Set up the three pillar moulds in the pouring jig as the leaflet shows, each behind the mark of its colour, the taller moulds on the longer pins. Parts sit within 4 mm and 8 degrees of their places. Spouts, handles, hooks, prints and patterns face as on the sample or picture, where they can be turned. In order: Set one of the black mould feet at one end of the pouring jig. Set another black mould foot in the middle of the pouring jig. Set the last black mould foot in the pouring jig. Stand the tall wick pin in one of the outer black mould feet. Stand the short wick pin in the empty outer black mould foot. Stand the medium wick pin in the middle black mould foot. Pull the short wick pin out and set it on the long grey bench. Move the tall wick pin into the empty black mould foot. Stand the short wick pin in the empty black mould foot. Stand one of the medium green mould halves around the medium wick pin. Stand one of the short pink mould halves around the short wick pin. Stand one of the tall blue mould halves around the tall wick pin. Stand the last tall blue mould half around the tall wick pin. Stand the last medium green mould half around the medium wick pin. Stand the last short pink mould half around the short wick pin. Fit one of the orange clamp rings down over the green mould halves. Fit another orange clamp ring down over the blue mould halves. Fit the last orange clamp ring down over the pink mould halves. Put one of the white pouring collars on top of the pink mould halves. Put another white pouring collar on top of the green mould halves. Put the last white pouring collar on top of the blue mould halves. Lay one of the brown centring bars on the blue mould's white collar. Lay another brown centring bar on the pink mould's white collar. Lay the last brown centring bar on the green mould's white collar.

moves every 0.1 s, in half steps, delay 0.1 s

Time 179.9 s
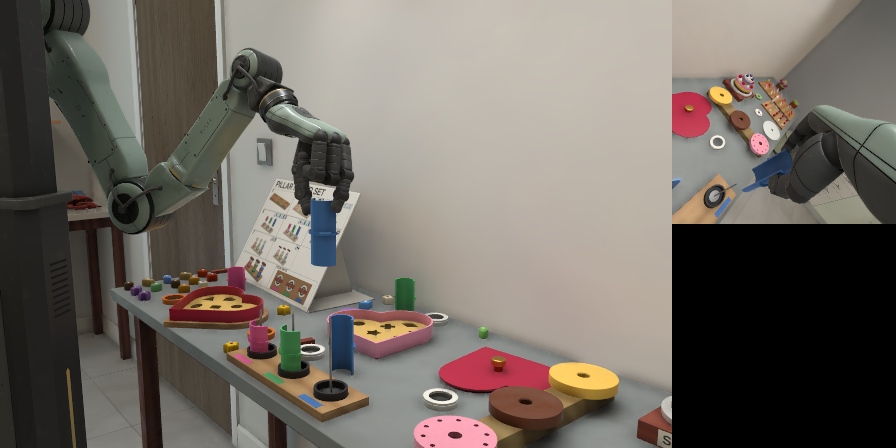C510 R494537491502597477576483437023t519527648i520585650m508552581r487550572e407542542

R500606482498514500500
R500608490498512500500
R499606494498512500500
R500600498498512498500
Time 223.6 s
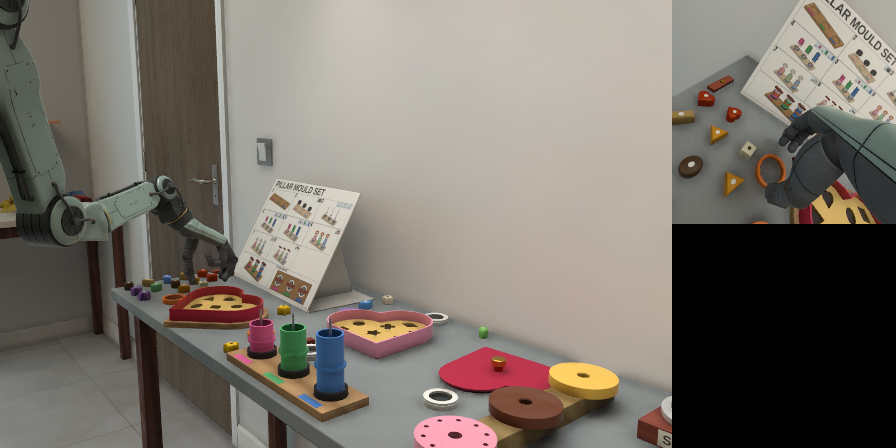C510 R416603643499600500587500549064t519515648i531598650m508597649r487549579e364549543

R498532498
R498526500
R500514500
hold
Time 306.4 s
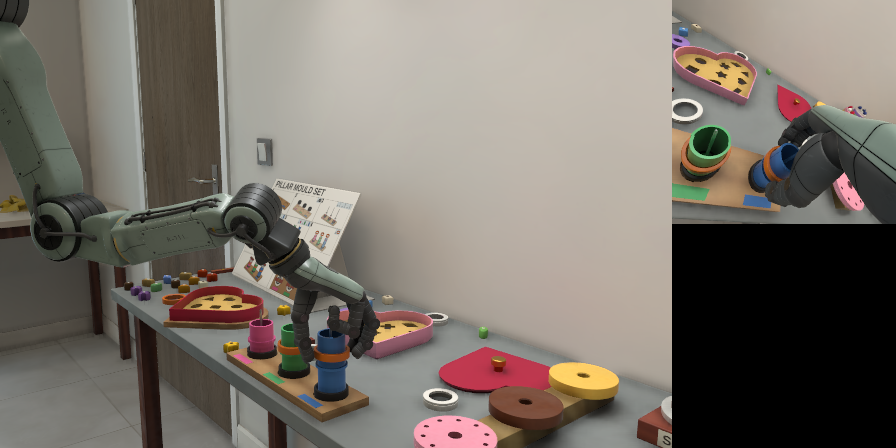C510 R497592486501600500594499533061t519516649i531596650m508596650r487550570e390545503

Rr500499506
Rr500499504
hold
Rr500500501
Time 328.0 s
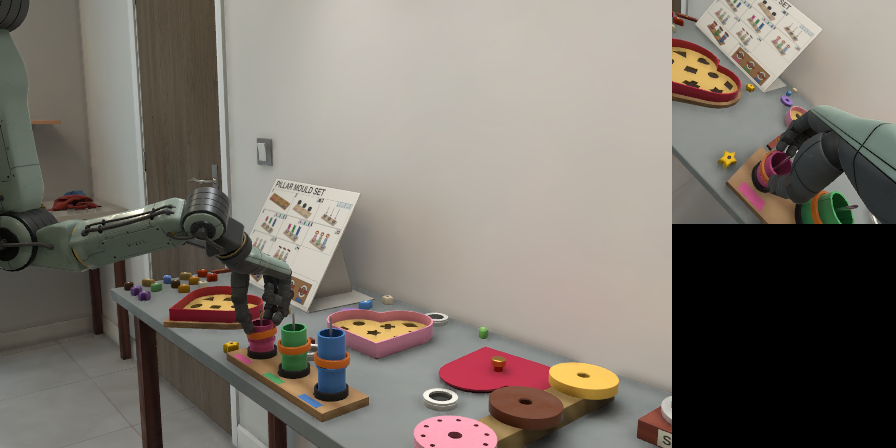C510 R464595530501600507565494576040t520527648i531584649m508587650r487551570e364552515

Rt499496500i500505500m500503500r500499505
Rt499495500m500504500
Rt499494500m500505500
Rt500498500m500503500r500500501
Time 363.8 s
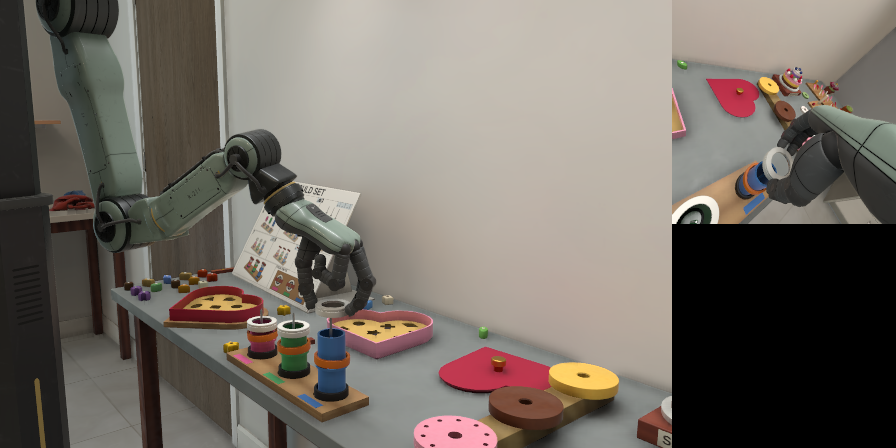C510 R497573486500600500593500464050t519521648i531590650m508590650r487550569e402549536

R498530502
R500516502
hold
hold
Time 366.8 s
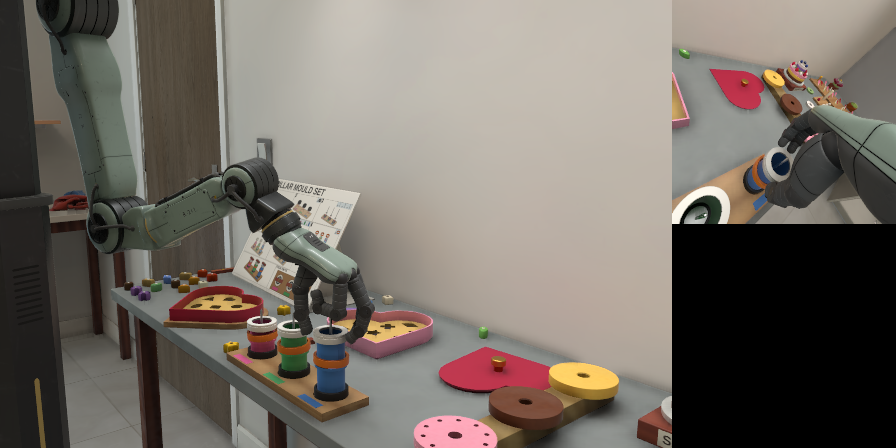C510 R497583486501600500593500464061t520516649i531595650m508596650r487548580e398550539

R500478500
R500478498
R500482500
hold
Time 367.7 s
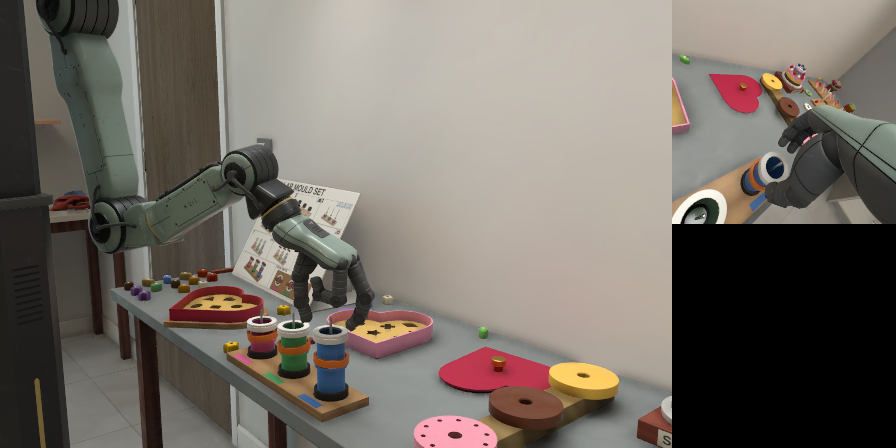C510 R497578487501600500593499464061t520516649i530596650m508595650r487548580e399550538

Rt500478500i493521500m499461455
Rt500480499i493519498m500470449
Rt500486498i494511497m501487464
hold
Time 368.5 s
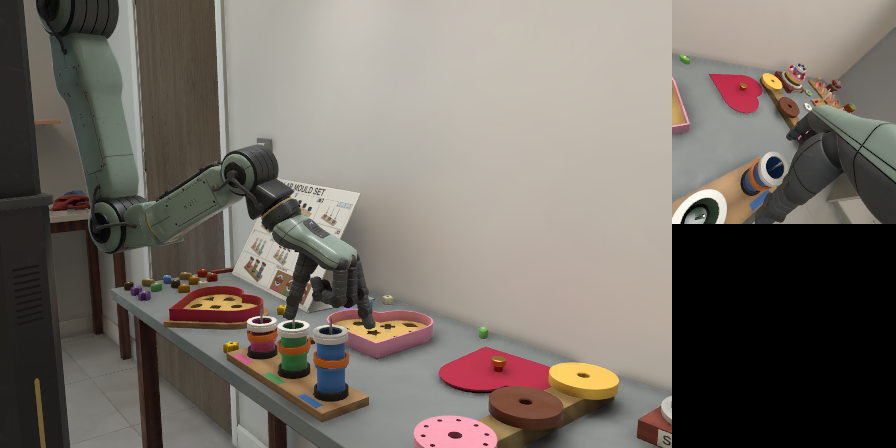C510 R497578487501600500593500464081t520487647i520621650m508553590r487548580e399550538

R500478502t500511501i500491500
R501480506t500511500i500493499
R503486517500502500500t500511500i500493499
R502496529500506500500t500511500i500492500
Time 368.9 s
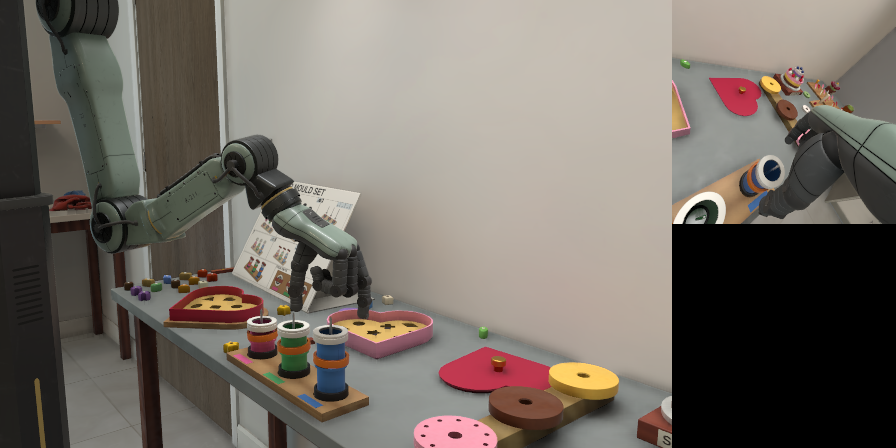C510 R497574488501600500593499464063t520500649i520610650m508553590r487548580e400550538

R503508542500510500500t500510499i500490496
R505518552500516500500t500510493i500489490
R506524559500518500500t501511486i501490485
R508528561500518500500t502510483i502491485
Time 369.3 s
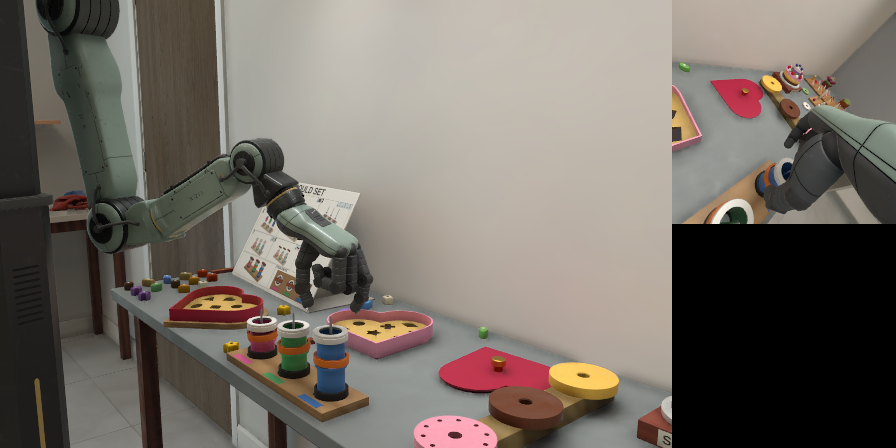C510 R498576498501600500589499455042t520514645i520596643m508553590r487548580e397551542

R505530562500518500500t501506487i502491490
R501532564500520500500t501506492i502490495
R497532563500520500500t500508497i501491499
R493534564500518500500t501510499i501495500
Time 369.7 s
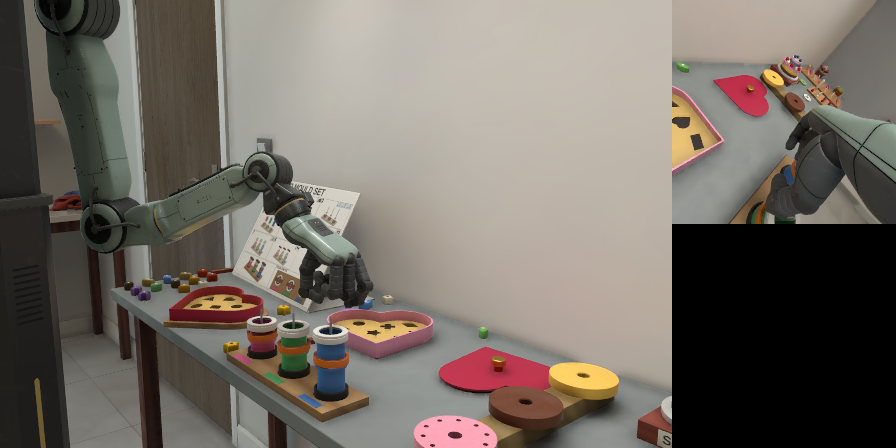C510 R498583512500600499582499442026t522524629i523584630m508553590r487548580e392552547

R489534563502518500500t500499500i500499499
R483534560502520500500t501503498i501494497m500500497r500500497
R477532559500520500500t500499500i500499500m500499500r499500500
R473532558500518500500t500503500m500500501
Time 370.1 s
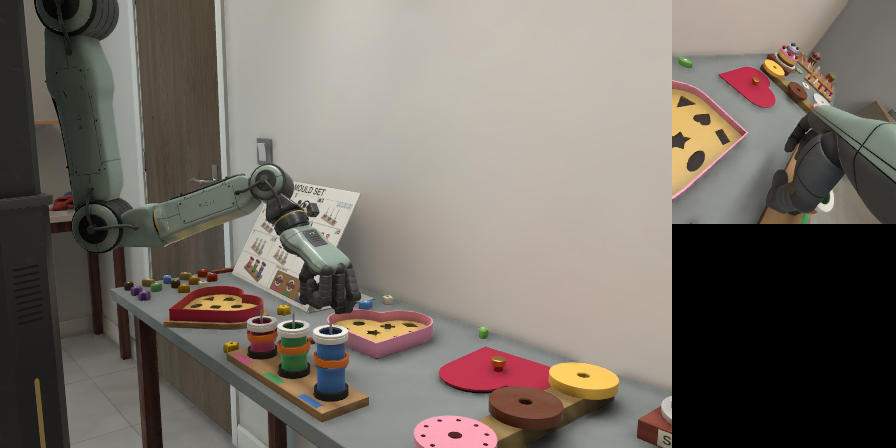C510 R495591525500600500572500430018t522529628i523578629m508553588r487549578e387552550

R470532555502518500500i500501501r500500502
R465532552502520500500t500507498i501493498m500500498r500500498
R465530550502518500500t500501500i500501500m499500500r501500500
R465530550502518500500t500502500i500500501
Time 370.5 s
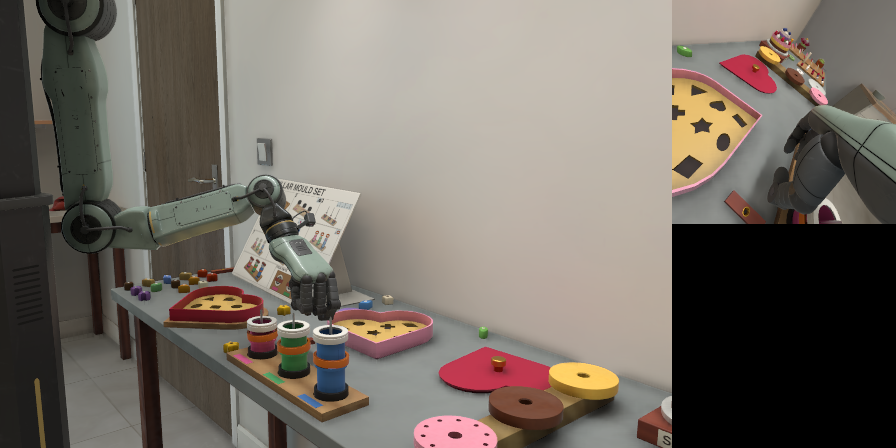C510 R488598537501600500561499420012t522533628i524576629m508553588r486548579e381552550

R468528544502516500500t500499501i499504501m500500501
R472524535500514502500r500500501
R480522528500512502500
R486524519502510500500i500501500
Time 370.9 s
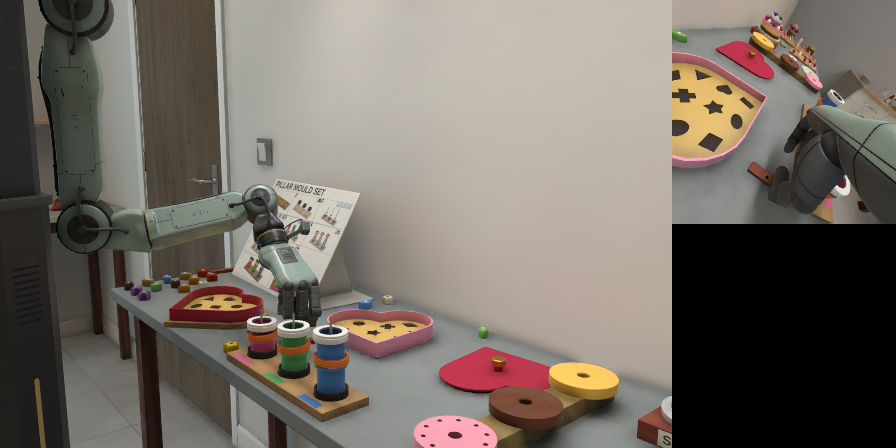C510 R481604546501600499550499414014t522533629i523579630m508553589r487548580e378552550

R491526512502506500500
R497524505
R500516502
R500506500
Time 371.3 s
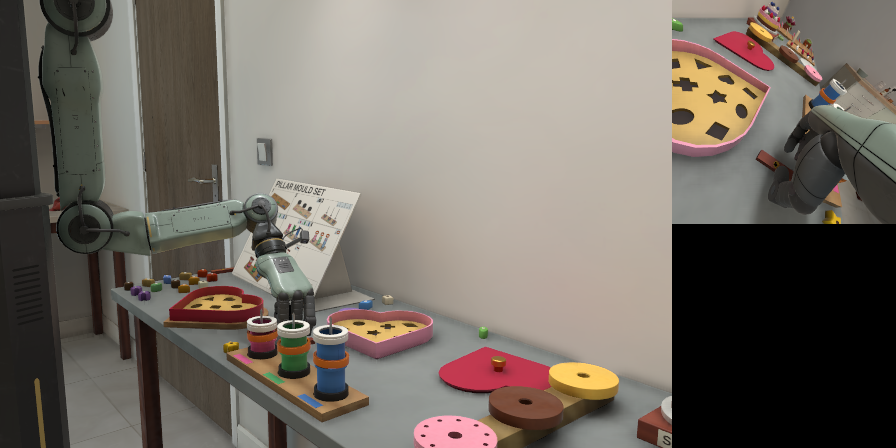C510 R479609549501600500547499412015t522533629i523580630m508553589r487548580e378552549

hold
R500500500500502500500
hold
hold
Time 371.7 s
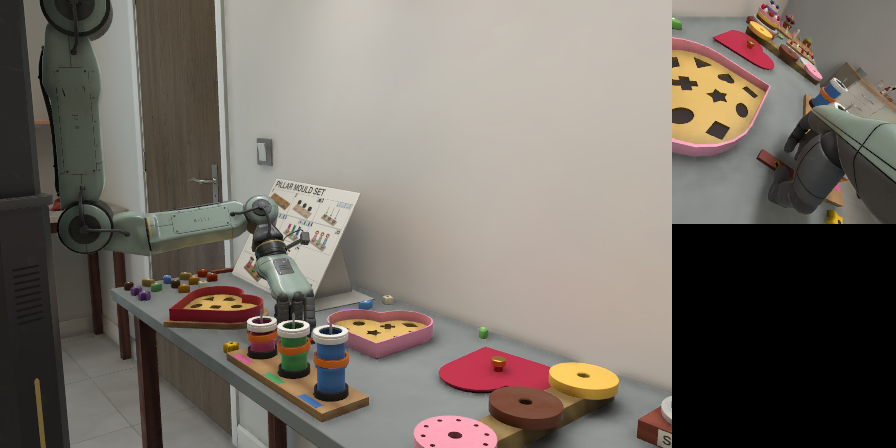C510 R479609549501600500546500411015t522533629i523580630m508553589r487548580e378552549

R500514500502500502500
R500528498
R500530498
R500524500
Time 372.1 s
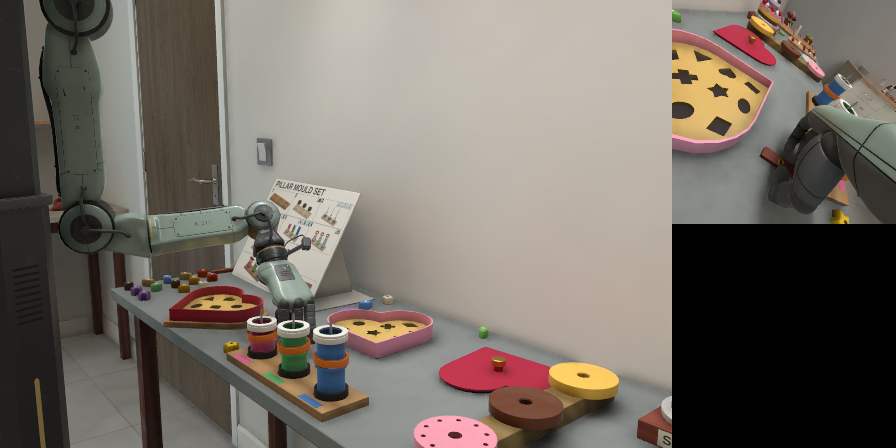C510 R479613549499600500546501411015t522533629i523580630m508553589r487548580e379552550

R500512502
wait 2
Ri500500501
Rt500502500i500499501
Rt500505500i500496501
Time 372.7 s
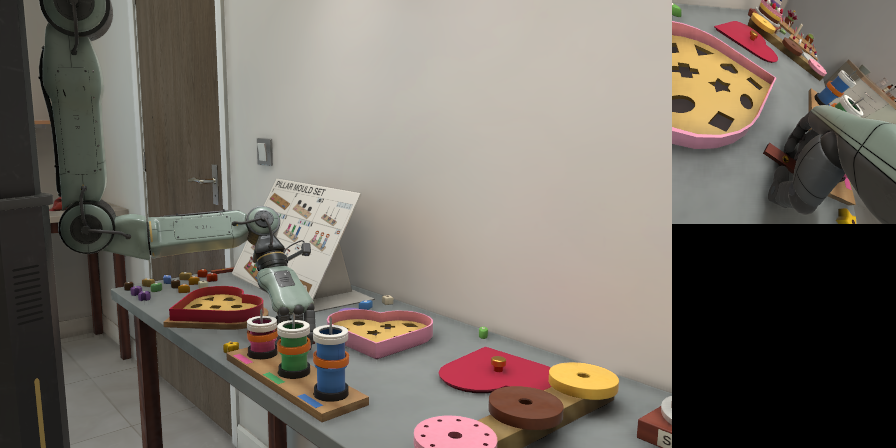C510 R479616549500600500546501411014t522533629i523580630m508552589r487548580e379552550

R500502500i500495500
Ri501495500
Ri501495500
Rt500501500i501495500
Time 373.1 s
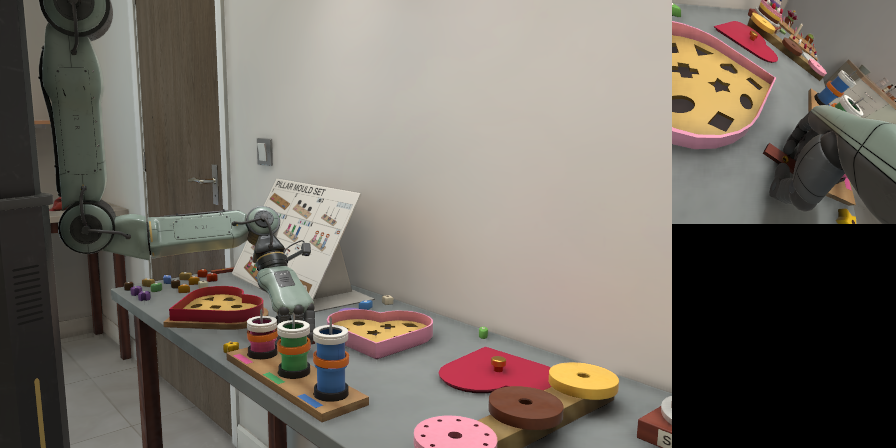C510 R479616549500600500546500411007t522537629i524575630m508552589r487548580e379552550

Rt500501500i500496500
Rt500502500i500496500
Rt500500499i500499500r500500499
Rt500502498i500498499m500500497r500500497
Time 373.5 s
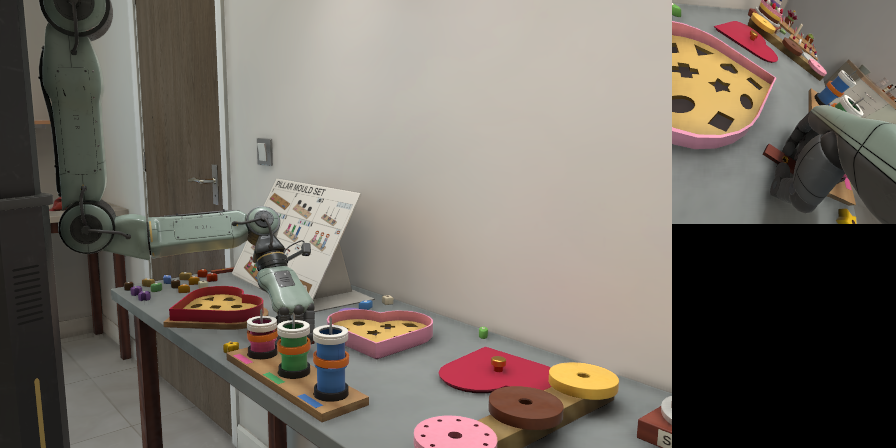C510 R479616549500600500546501411004t522538629i524571630m508552589r487548580e379552550

Rm500500496r500500496
Rt501504499i501496499
Rm500500496r500500496
Rm500500496
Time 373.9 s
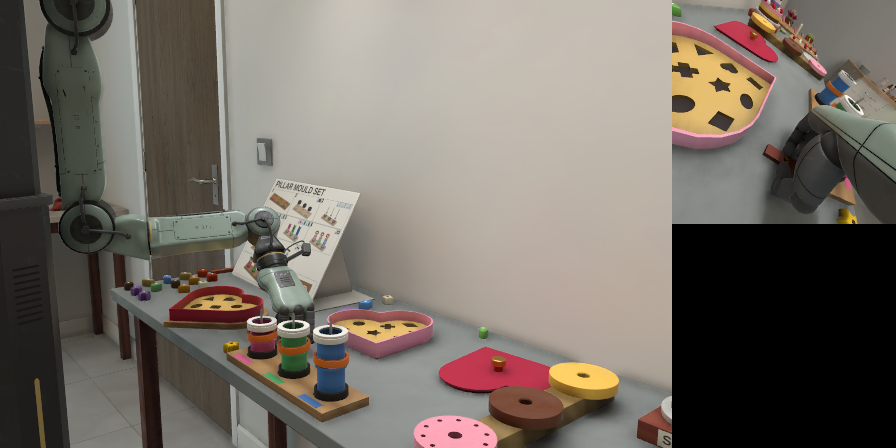C510 R479616549500600500546501411004t522538628i524570630m508552585r487548576e379552550

Ri500497499m500500496r500500497
R500498500m500500496r500500497
R500482500m500500496r500501497
R500462498500498500500
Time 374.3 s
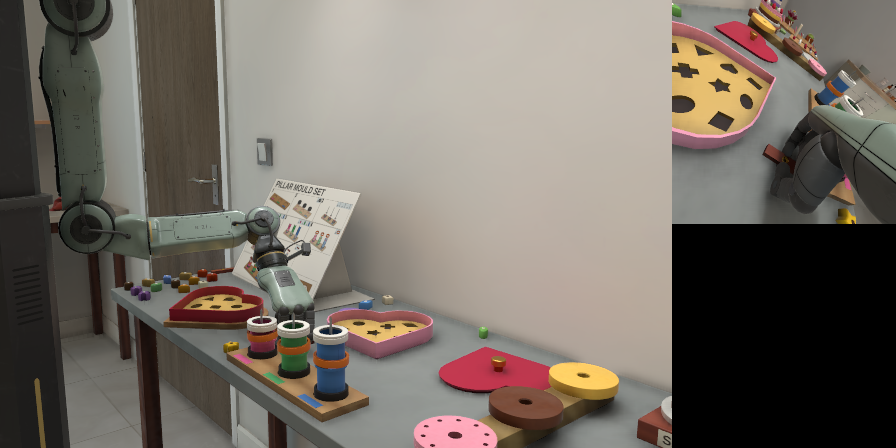C510 R479615549500600500546501411004t523538628i524570630m508553580r487549572e379552550

R503448495500486500500
R508444489500472500500m500501499r499501498
R514444482500464500500
R520448474500462500500
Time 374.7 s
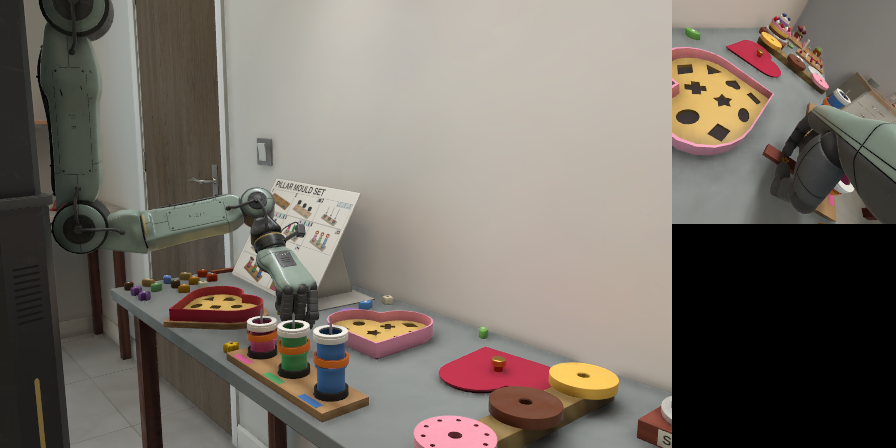C510 R480604547500600501559501419004t523538628i524570630m508553578r486550570e376552549

R524454466498464500500
R528460463498464500500
R531466460500462500500
R532472454500462500500
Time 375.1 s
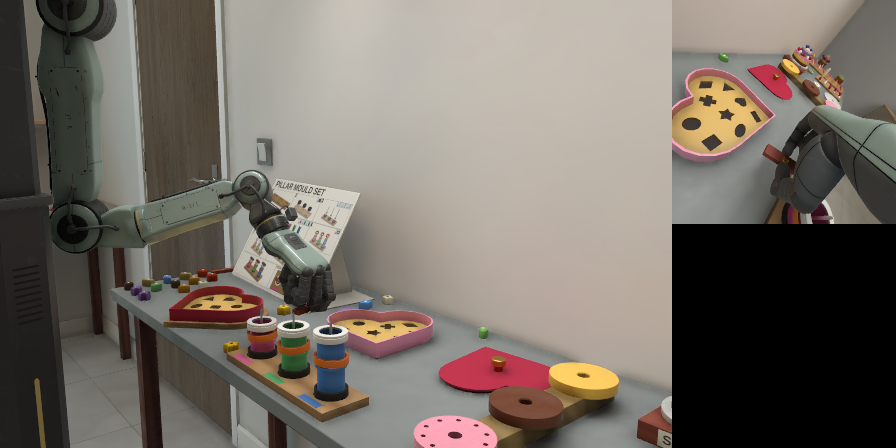C510 R486594540499600500580501439004t523538628i524570630m508554577r486550569e375552550

R533478452500464500500
R533478452500464498500
R529478449498462498500
R526478446498462500500
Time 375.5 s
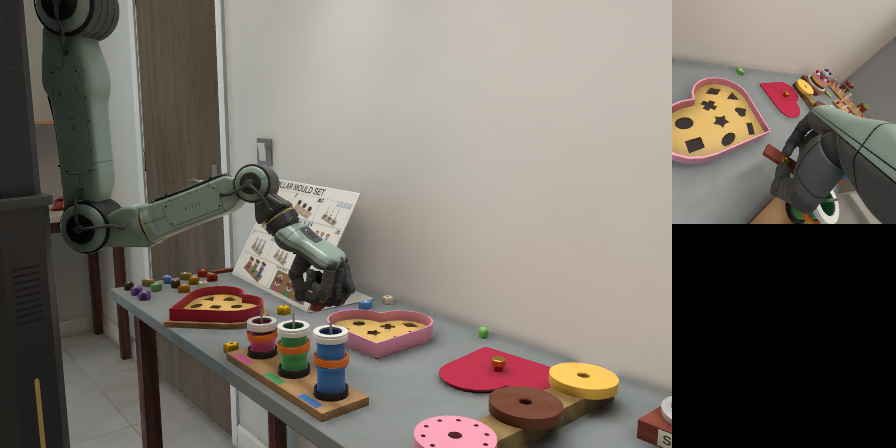C510 R494588529499600500594501465004t523538628i524570630m508554577r486550569e381552550

R520478445500464500500
R516478444500464500500
R512480443500464500500
R508478442500464500500
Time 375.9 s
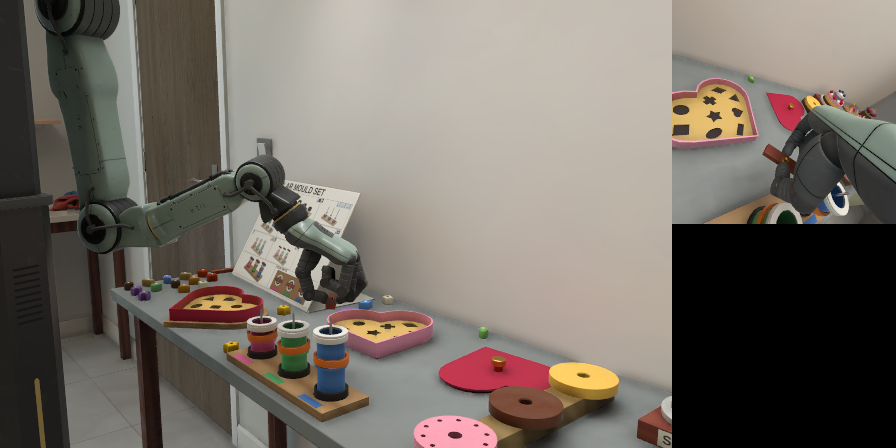C510 R498584517500600500600500493004t523538628i524570630m508554577r486550569e391552547

R504478442498462500500
R500480441498462500500
R496480442500464502500
R496478442500464502500
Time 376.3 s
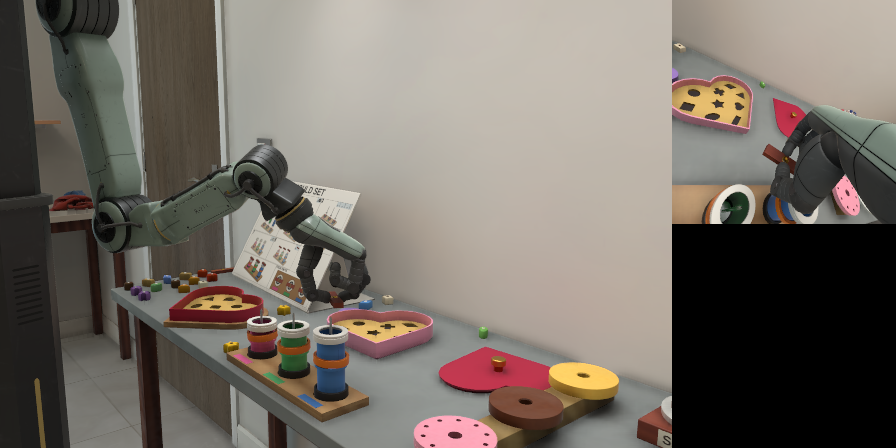C510 R499579503500600499598500522004t523538628i524570630m508554577r486550569e401550538

R496478442500464500500
R494482443500464500500
R494488450500470502500
R496494462500476502500
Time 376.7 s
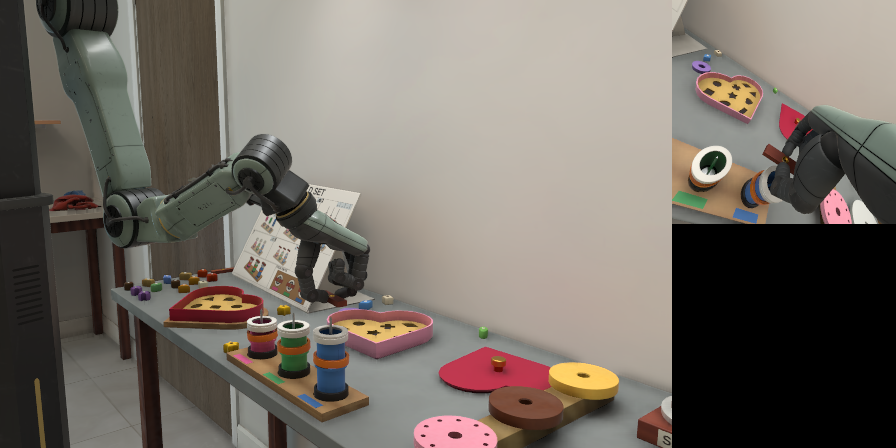C510 R498575491500600499588500548004t523538628i524570630m508554577r486550569e411545526

R499510477500484500500
R500522490500490500500
R500516498
hold
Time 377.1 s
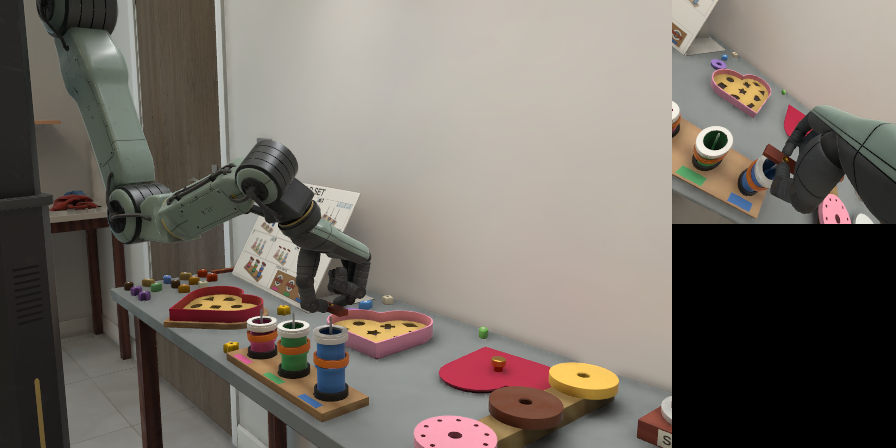C510 R498577486500600499582501558004t523538628i524570630m508554577r486550569e414542520

hold
R500508502498500502500
R500520502497500504500
R500524500497500504500
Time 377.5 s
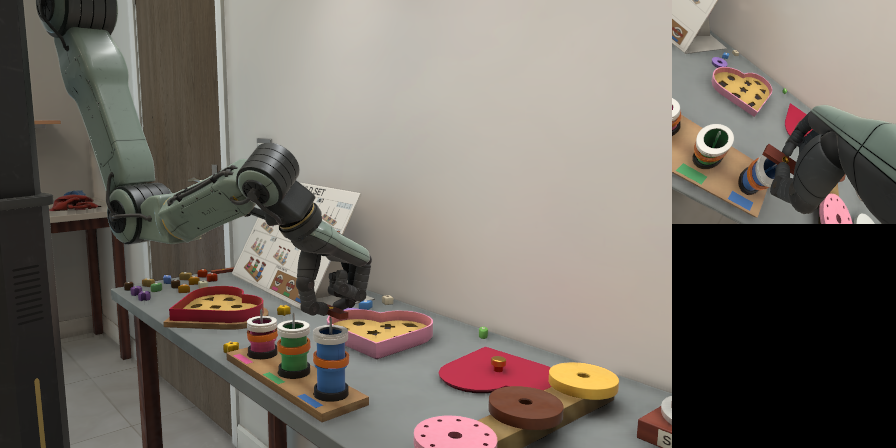C510 R498579486499600498582502558004t523538628i524570630m508554577r486550569e414542521

R500524500
R498524500
R498522500
R500514500
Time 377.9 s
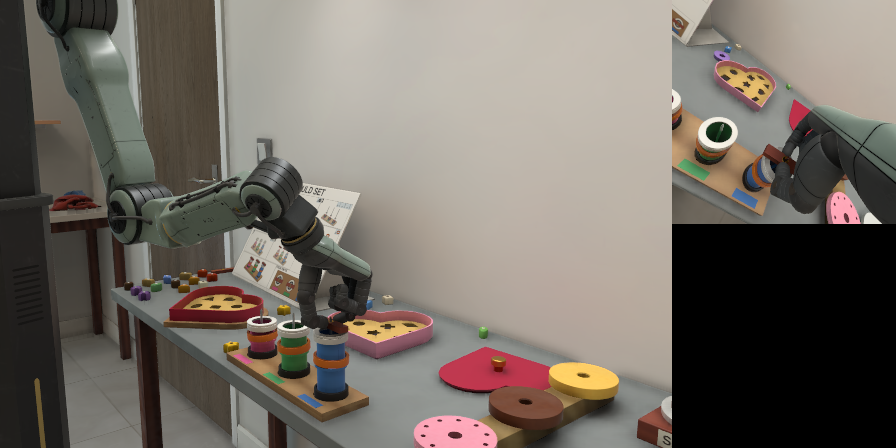C510 R498584486498600497581503558004t523538628i524570630m508554577r486550569e414543521

hold
hold
R500498502t499502500
R500496500t500501500i500499500
Rt500499500i500500499
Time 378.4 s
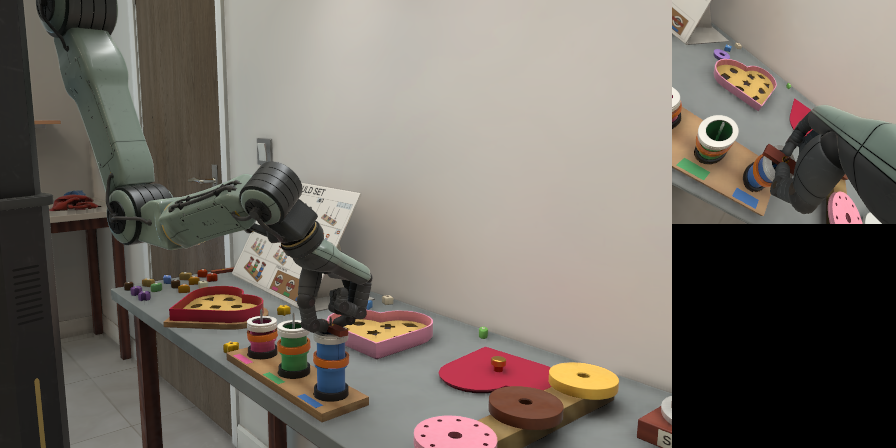C510 R498585486498600497582503558004t523538629i524570630m508554577r486550569e414543522

Ri500501500
hold
Rt501499500i500502500
Rt500496500i499503499
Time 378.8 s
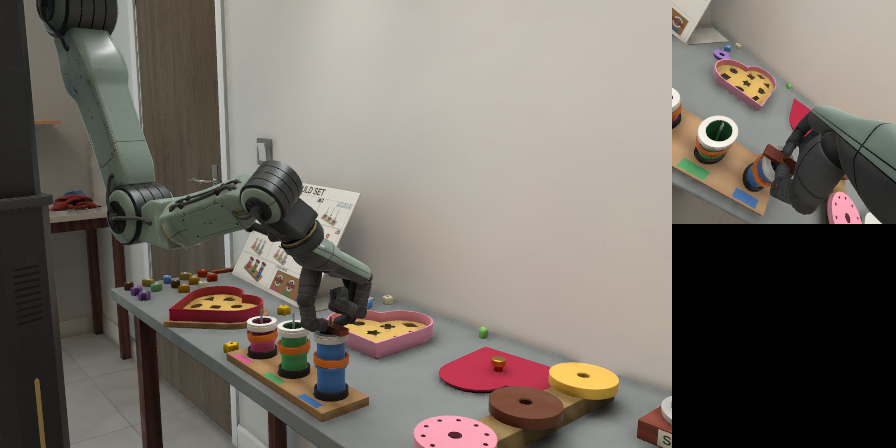C510 R498585486498600497582503558006t522537629i524571630m508554577r486550569e414543521

Ri499504500
Rt500498500i500504500m500499504r500499504
Rt500501500m500500507r500499506
Rt500502500i500502500m500499509r501499507
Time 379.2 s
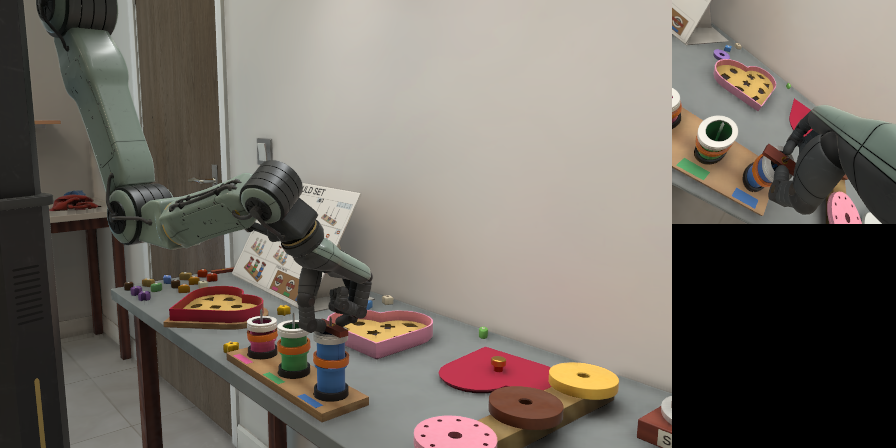C510 R498585486498600497582503558012t523533629i524575630m508553578r486550570e414543521

Rm500500507r501499506
Rm500500505r500499505
hold
Rm500500502r500500502
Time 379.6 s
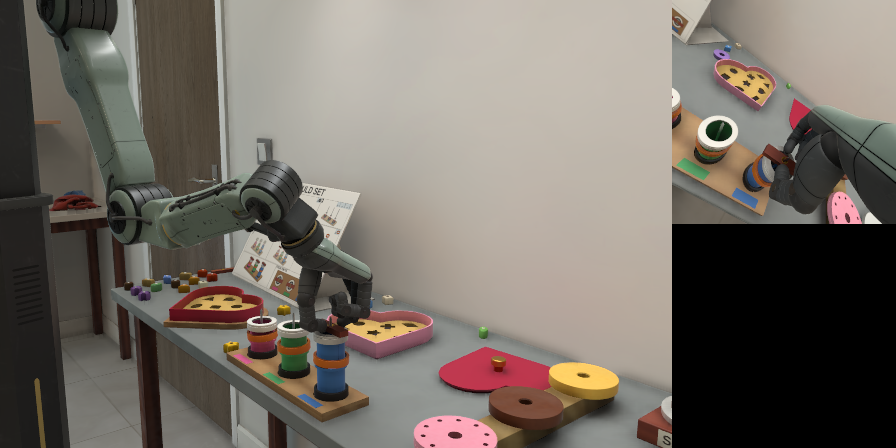C510 R498585486498600497582503558011t522535629i524577630m508553588r487548578e414543521

hold
R500496502t500498500i500502500
R500482502
R498468502t500498500
R493464513500498500500
